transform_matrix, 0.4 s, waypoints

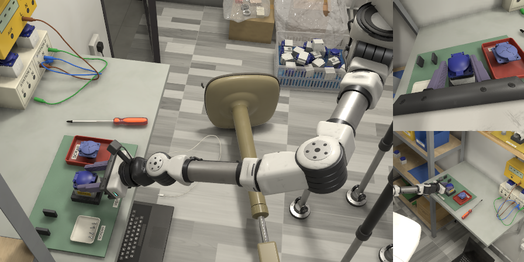R 970 -6 77, 82 -40 -42, -44 -90 1, 49. Base. Camera 883 661 1066, -18 -59 -79, -96 29 0
matrix: 0.381 -0.436 0.815 0.970 -0.173 -0.900 -0.401 -0.006 0.908 0.012 -0.418 0.077; gripper: 0.049
base: 0.000 0.000 0.000

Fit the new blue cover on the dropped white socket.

matrix: 0.384 -0.439 0.813 0.969 -0.169 -0.898 -0.406 -0.009 0.908 0.018 -0.419 0.074; gripper: 0.039
